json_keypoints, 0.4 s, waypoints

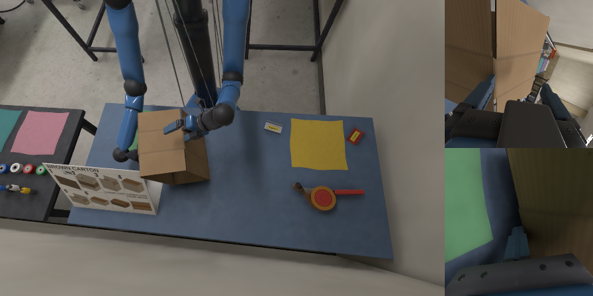R 539 -179 23, 0 85 -53, 0 53 85, 0. L 539 -63 307, 0 -84 -54, 1 -54 84, 94. Base. Camera 894 133 1067, -35 -3 -94, 7 100 -6
{"right": {"points": [538.6, -280.8, 86.5, 539.0, -184.7, 14.0, 539.1, -174.0, 31.0]}, "left": {"points": [539.2, 38.1, 371.7, 539.6, -93.7, 354.6, 538.9, -32.0, 258.8]}, "base": [0.0, 0.0, 0.000]}

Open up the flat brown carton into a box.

{"right": {"points": [538.6, -280.9, 86.7, 539.0, -184.7, 14.1, 539.1, -173.9, 31.4]}, "left": {"points": [538.9, 52.2, 370.6, 538.7, -79.9, 356.2, 538.7, -20.1, 259.2]}, "base": [0.0, -0.1, 0.000]}
